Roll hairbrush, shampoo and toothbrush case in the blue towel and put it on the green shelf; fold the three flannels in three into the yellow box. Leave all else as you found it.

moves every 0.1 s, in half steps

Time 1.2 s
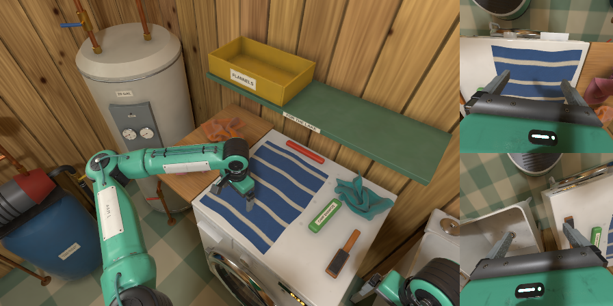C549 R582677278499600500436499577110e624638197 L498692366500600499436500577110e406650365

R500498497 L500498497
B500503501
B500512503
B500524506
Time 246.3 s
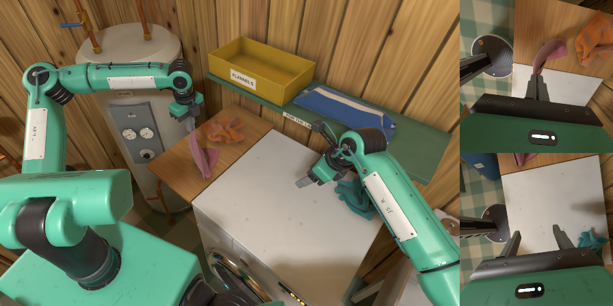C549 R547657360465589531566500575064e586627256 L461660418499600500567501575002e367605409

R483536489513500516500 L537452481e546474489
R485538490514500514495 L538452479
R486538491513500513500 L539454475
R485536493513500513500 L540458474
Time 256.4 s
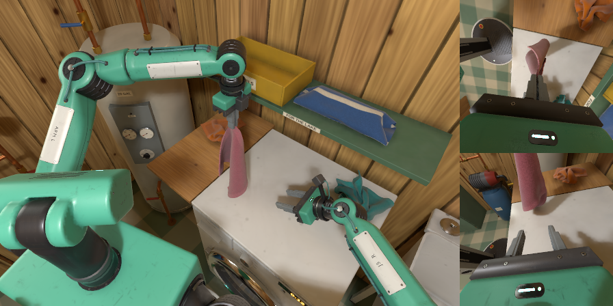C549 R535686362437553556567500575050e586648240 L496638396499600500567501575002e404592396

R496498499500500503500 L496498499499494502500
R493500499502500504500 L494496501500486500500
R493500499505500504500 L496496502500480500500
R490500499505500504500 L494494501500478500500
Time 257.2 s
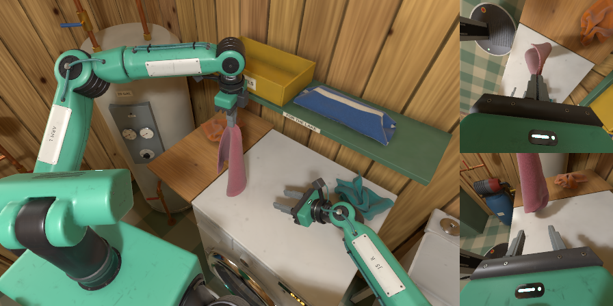C549 R533687362434547559567500575050e586649239 L496637397499600499543501590002e403589394

R489500501505500504500 L493494502500476500500
R489500501505500504496 L493496502501474498500
R488498498505500504500 L494496501501474498500
R488500498506500505500 L494494501500476500500e502492491
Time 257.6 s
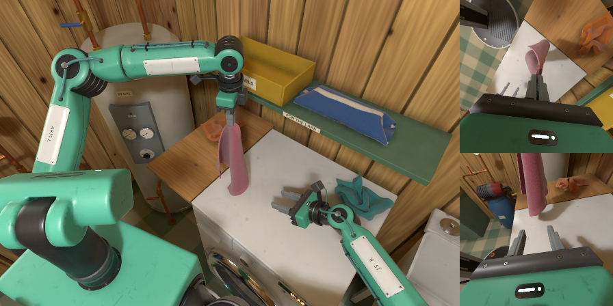C549 R531687362432543560567500575046e586650239 L495636397499600500526500597002e402588394

R490500499505500507500 L494494501500476500500
R490500499503500505500 L494494501500476500500
R490498499505500504500 L493494502500476500500
R487500500505500504500 L493494502501474498500
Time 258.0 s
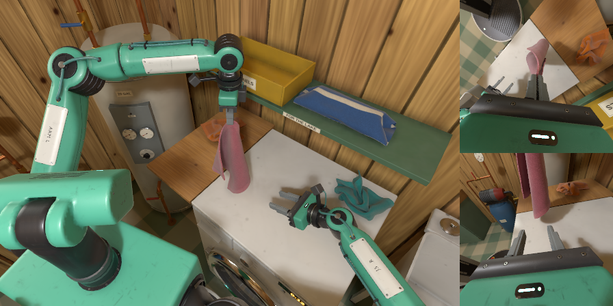C549 R529688362431537562567500575046e586650239 L495636398499600499508501600002e402586392

R490500499505500504500 L494494501501474498500
R490498499505500504500 L494494501500476500500e503492490
R490498499503500505500 L494496501500476500500
R490500499503500505496 L494496501500476500500
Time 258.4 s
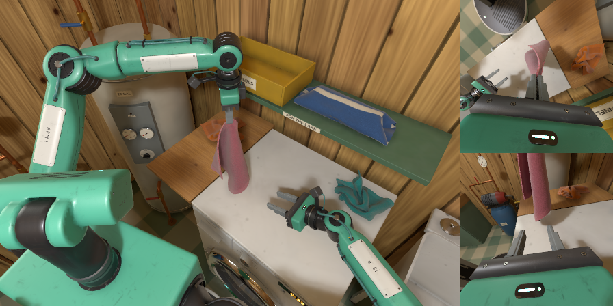C549 R528688362429533563567501575046e586651239 L494635398499600500489500599002e401584390

R490500499506500505500 L494494501500476500500
R489500501506500505500 L493494502500474500500
R490500499505500504500 L494494501501474498500e501492490
R488500498505500504500 L494494501501476498500
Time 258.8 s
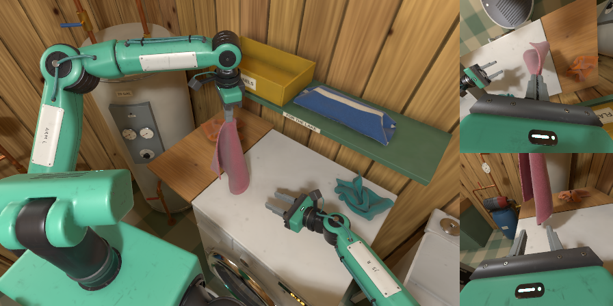C549 R526689362428528564567500575042e586652240 L493634399499600500470500595002e400583389

R488498498503500505500 L494494501500476500500
R490498499503500505500 L493496502500476500500
R489500501505500504500 L493496502500476500500
R490500499505500504497 L494494501500476500500e502490491
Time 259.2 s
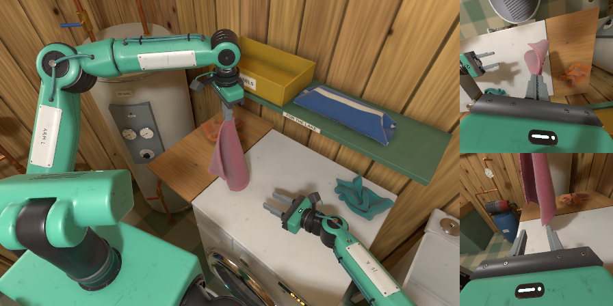C549 R524689362427523565567500575042e586652240 L493633399499600500454500589002e400581388

R491498498505500504500 L496494499500480500500
R494498498 L496496499501488498500
L496498499501494498500
hold
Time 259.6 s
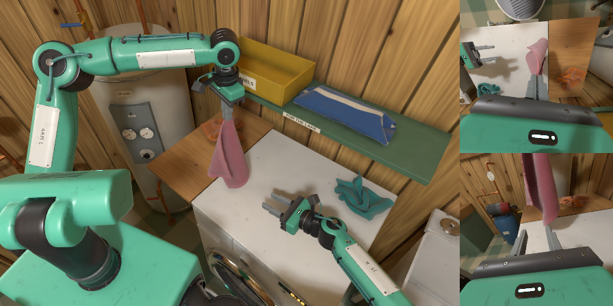C549 R523689362427521565567500575039e586652241 L493633399500600500445500584002e400580386

hold
hold
hold
hold
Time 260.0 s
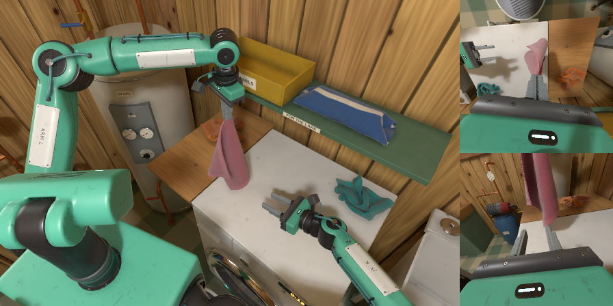C549 R523689362427521565567500575039e586652241 L493633399500600500445500583002e400580386

hold
hold
hold
hold
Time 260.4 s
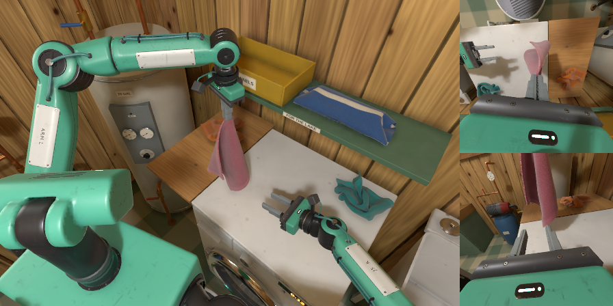C549 R523689362427521565567500575039e586652241 L492633399500600500445500583002e400580386

hold
hold
hold
hold
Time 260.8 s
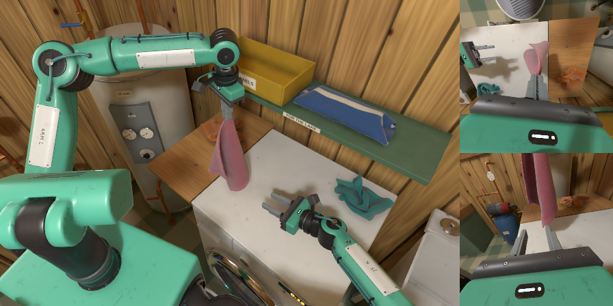C549 R523689362427521565567500575039e586652241 L493633399500600500445500583002e400580386

hold
hold
hold
hold
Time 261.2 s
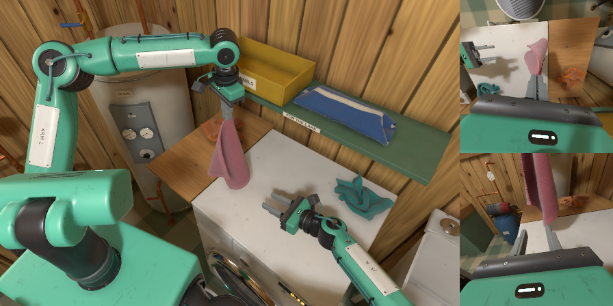C549 R523689362427521565567500575039e586652241 L493633399500600500445500583002e400580386

hold
hold
hold
hold
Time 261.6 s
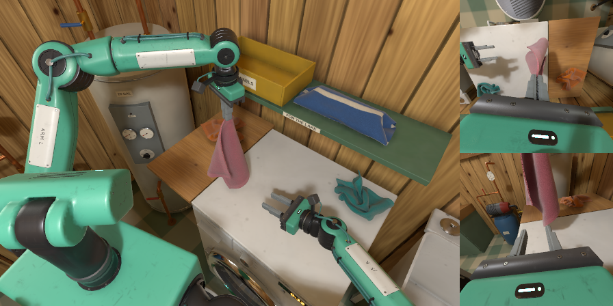C549 R523689362427521565567500575039e586652241 L493633399500600500445500583002e400580386

hold
hold
hold
hold
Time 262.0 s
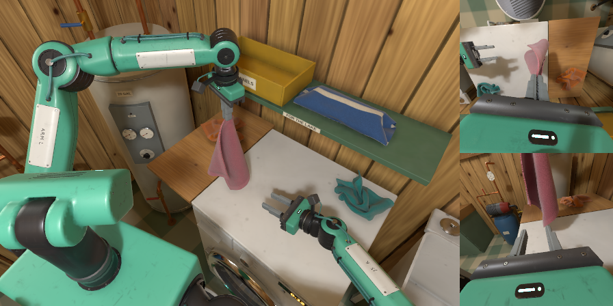C549 R523689362427521565567500575039e586652241 L493633399500600500445500583002e400580386

hold
hold
hold
hold
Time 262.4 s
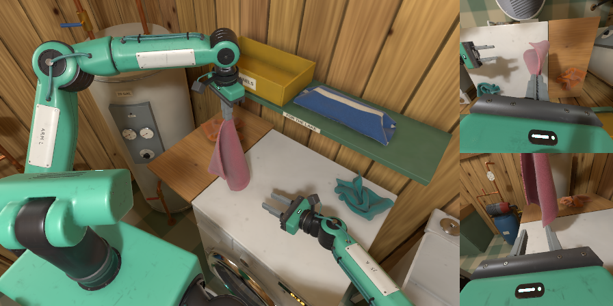C549 R523689362427521565567500575039e586652241 L493633399500600500445500583002e400580386

hold
hold
hold
hold
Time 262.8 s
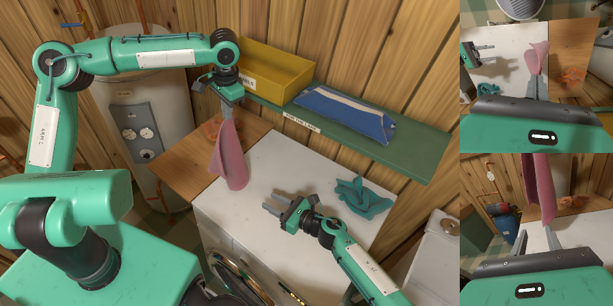C549 R523689362427521565567500575039e586652241 L493633399500600500445500583002e400580386

hold
hold
hold
hold
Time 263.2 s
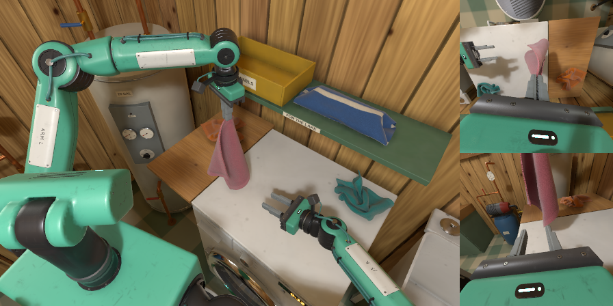C549 R523689362427521565567500575039e586652241 L493633399500600500445500583002e400580386

hold
hold
hold
hold
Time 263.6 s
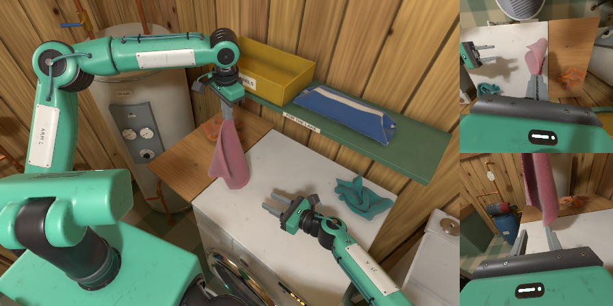C549 R523689362427521565567500575039e586652241 L493633399500600500445500583002e400580386

hold
hold
hold
hold
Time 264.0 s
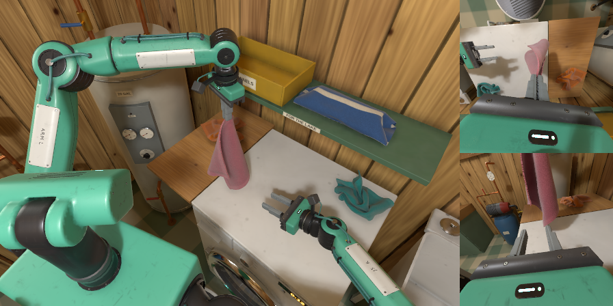C549 R523689362427521565567500575039e586652241 L493633399500600500445500583002e400580386

hold
hold
hold
hold
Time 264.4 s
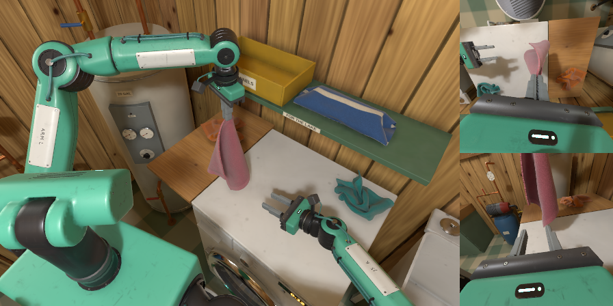C549 R523689362427521565567500575039e586652241 L493633399500600500445500583002e400580386

hold
hold
hold
hold
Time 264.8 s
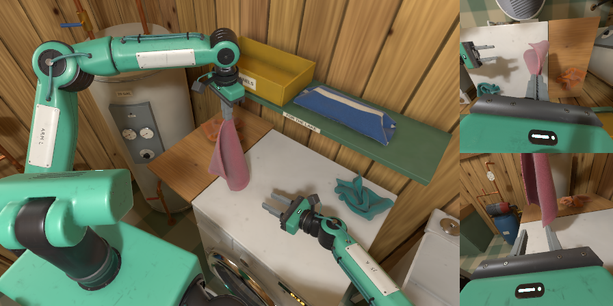C549 R523689362427521565567500575039e586652241 L493633399500600500445500583002e400580386

hold
hold
hold
hold
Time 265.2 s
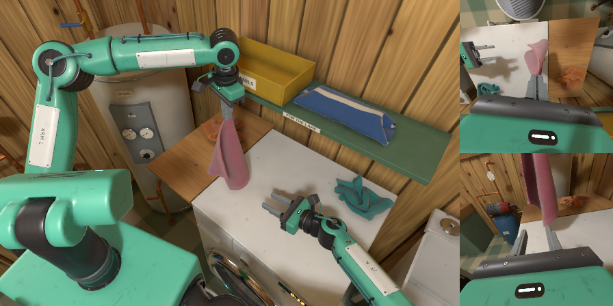C549 R523689362427521565567500575039e586652241 L493633399500600500445500583002e400580386

hold
hold
hold
hold
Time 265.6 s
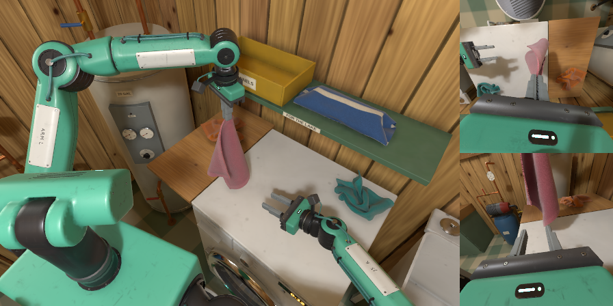C549 R523689362427521565567500575039e586652241 L493633399500600500445500583002e400580386

hold
hold
hold
hold
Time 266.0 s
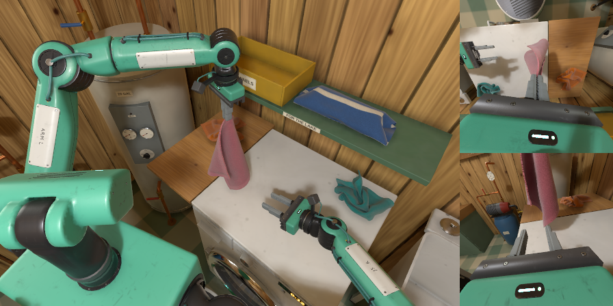C549 R523689362427521565567500575039e586652241 L493633399500600500445500583002e400580386

hold
hold
hold
hold
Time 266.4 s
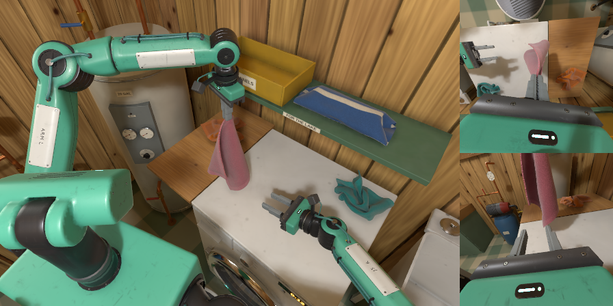C549 R523689362427521565567500575039e586652241 L493633399500600500445500583002e400580386

hold
hold
R494498501
R481496505
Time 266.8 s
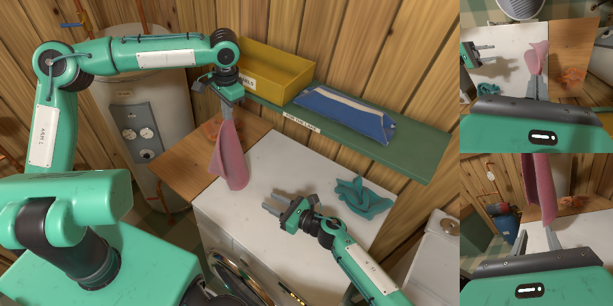C549 R523689363427521565567500574039e586652241 L493633399500600500445500583002e400580386

R467494509502500501500
R453492516
R447492521502498501500e513492550 Le504504501
R442492522
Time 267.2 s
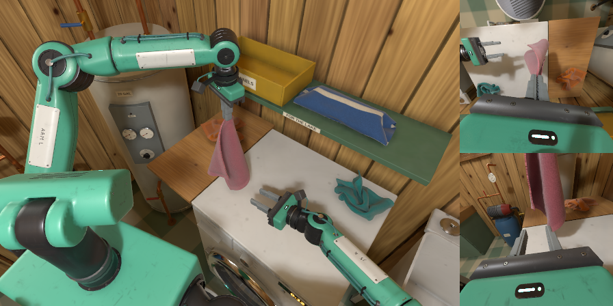C549 R513688367426519565566500575039e588652248 L492633399500600500445500583002e400580386

R443494525502500501497
R444496529
R446496531502500501500
R448496535502500501500
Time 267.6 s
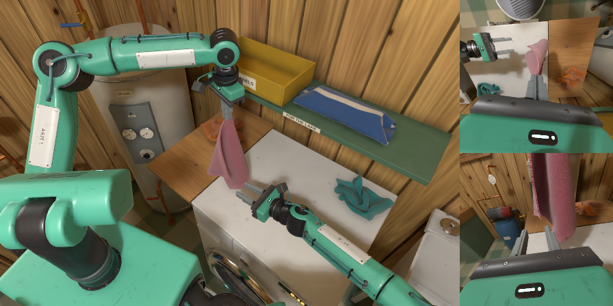C549 R501687373426518565566500575036e590653261 L493633399500600500445500583002e400580386

R451498537502500501500
R452498538
R451500537
R451502537
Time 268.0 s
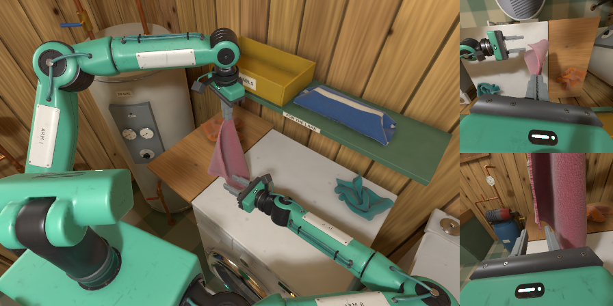C549 R491688382426517565566500575036e590657276 L493633399500600500445500583002e400580386

R454502537
R464502527
R476500516
R486500507
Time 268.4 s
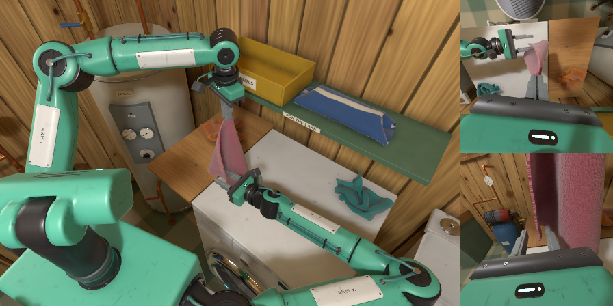C549 R484688388426517565566500575036e588660287 L492633400500600500445500583002e400580386

hold
hold
hold
hold
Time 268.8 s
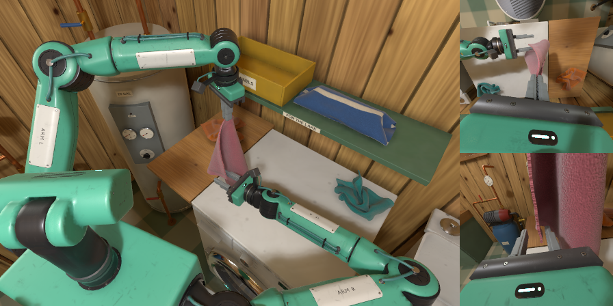C549 R484688388426517565566500575036e588660287 L493633399500600500445500583002e400580386

R498498499
hold
hold
R498500499
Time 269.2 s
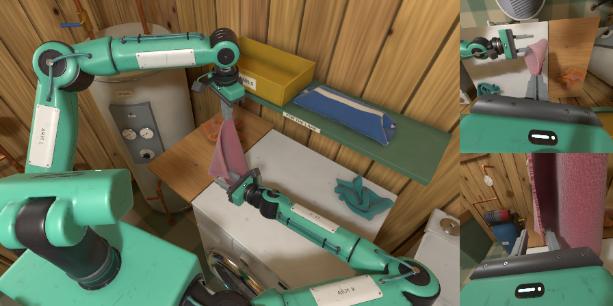C549 R484688388426517565566500575036e588660287 L493633399500600500445500583002e400580386

hold
R498498499500500500488
R500498500
R502498501500500500477
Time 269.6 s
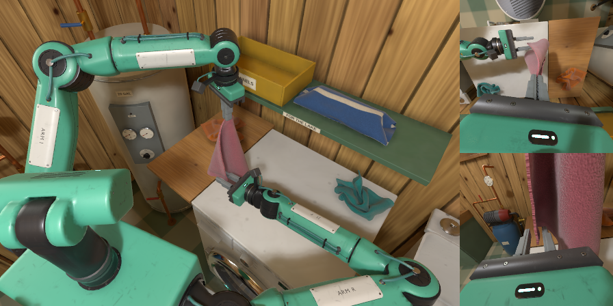C549 R485688388426517565566500575014e588660287 L492633399500600500445500583002e400580386

R502498501
R503498503500500500488
R502498504
R502498504
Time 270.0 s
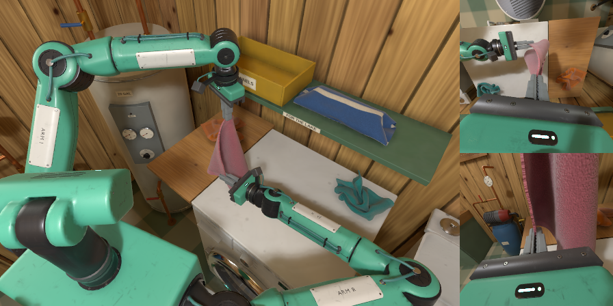C549 R486688389426517565566500575003e588660287 L493633399500600500445500583002e400580386

hold
hold
hold
hold
hold
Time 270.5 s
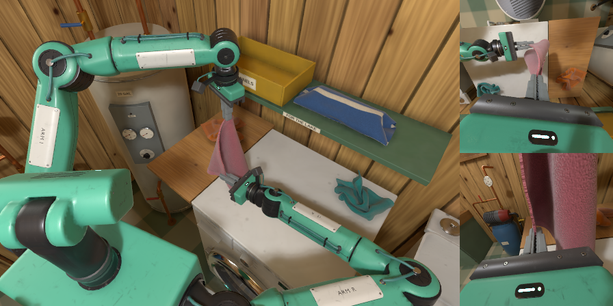C549 R486688389426517565566500575003e588660287 L493633399500600500445500583002e400580386

hold
hold
hold
hold
R507498495497500495500 L496500505498492499500
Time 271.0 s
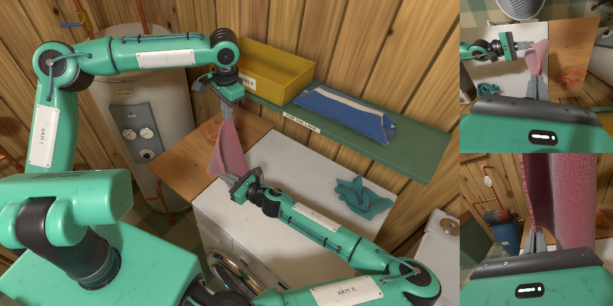C549 R486688389426518565566501575003e588660287 L493633400500600500444500583002e400580386

R516496493492500491500 L495500509497484497500
R523492491490500487500 L495500512495480496500
R527492489487500484500 L494502513495476496500e497502503
R533490488486500483500 L494504513495474496500
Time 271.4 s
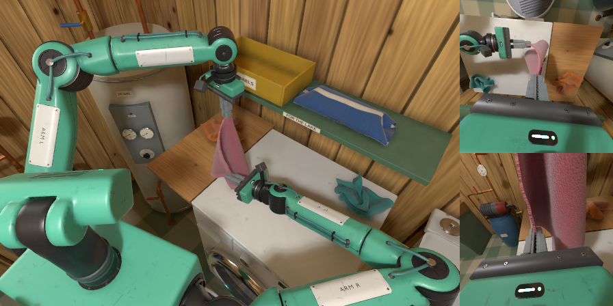C549 R492687387428530563566500575003e588644286 L492634403502600497431504573002e399580387

R533490488486500483500 L496504515495472496500e496514515
R532490490487500484500e477392499 L496504515495472496500e495524525
R532488490487502484500e469392500 L496506515494474495500
R532486490486502483500e466402500 L496506515494474495500
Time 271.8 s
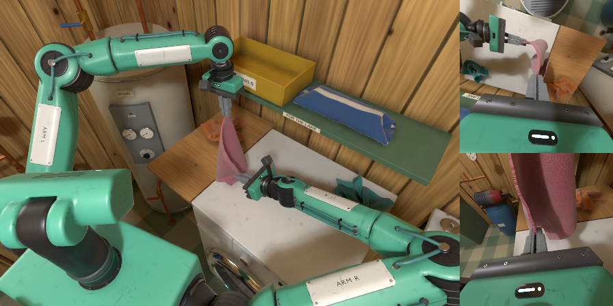C549 R499685385432542560566500575003e584620284 L492635406506600494420508559002e397583390

R530484489486500483500e464410499 L495506512494472498500
R530484492486500483500e471436494 L498508512494472498500e500518516
R529484493486500483500e485464487 L498508512495474496500e497528526
R529486493486500483500e490478487 L498508512494474498500
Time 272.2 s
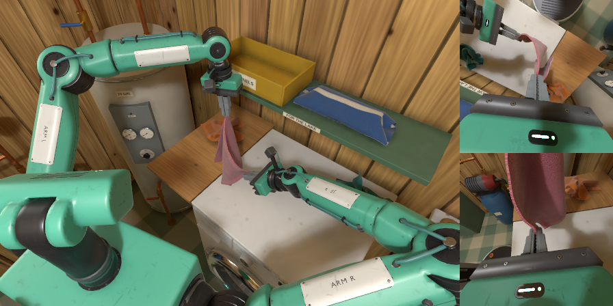C549 R506682383438556555566500575003e578606281 L492637408509599491410512541002e395586393

R529484493487500484500e492480488 L498510512494472498500
R528484492487500484500e491480490 L498510509494472498500
R528482492487502484500e489480494 L498510509493474499500
R528480495486502483500e487478497 L499510510491474498500e499520517
